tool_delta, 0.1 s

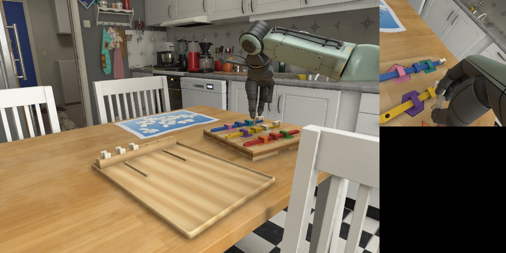R 216 198 841, -1 100 0, 47 0 88, 26, tips 19 32 148, 31 78 150, 8 78 150, -13 51 68. Camera 321, -1 28 96, 100 2 0

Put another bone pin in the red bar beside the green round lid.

R458534501500499521486t502511498i499493498m500497499r500499501
